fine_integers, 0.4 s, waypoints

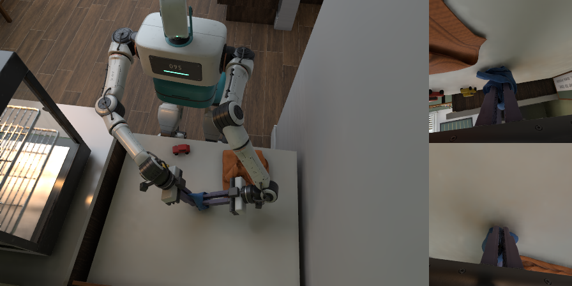R 561 162 762, 2 51 -86, -97 -19 -14, 8. L 553 199 776, 17 -88 -44, 98 17 4, 13. Base. Camera 888 299 1829, -49 -9 -87, -21 98 1
56065,16200,76226,-20978,16565,4295,824,55334,19910,77628,13876,16140,-8262,1283,0,0,0

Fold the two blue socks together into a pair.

56058,16190,76210,-20963,16569,4283,474,54889,21961,78583,13762,16235,-8298,1286,-9,11,-3
